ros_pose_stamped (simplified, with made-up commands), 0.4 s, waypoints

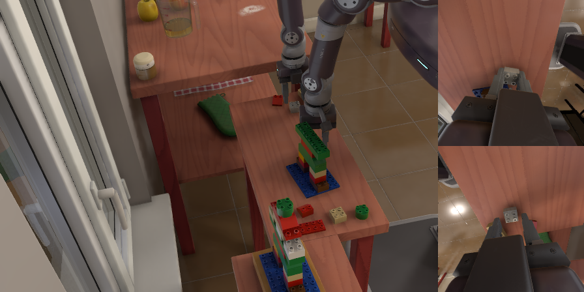R 346 -295 810, 0 0 -100, 100 -5 0, 45. L 333 -99 781, 0 0 -100, -97 22 0, 30. Base. Camera 656 958 1759, -3 -75 -65, -98 15 -12
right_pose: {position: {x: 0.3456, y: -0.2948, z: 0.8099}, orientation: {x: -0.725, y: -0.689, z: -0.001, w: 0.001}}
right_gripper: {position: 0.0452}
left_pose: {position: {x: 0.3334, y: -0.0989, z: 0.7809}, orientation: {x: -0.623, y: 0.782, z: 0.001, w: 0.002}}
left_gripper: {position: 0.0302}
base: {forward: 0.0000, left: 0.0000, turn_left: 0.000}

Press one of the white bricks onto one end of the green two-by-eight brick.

right_pose: {position: {x: 0.3457, y: -0.2950, z: 0.8097}, orientation: {x: -0.725, y: -0.689, z: -0.001, w: 0.001}}
left_pose: {position: {x: 0.3329, y: -0.0980, z: 0.7919}, orientation: {x: -0.623, y: 0.782, z: 0.001, w: 0.002}}
left_gripper: {position: 0.0000}
base: {forward: 0.0001, left: 0.0001, turn_left: 0.000}
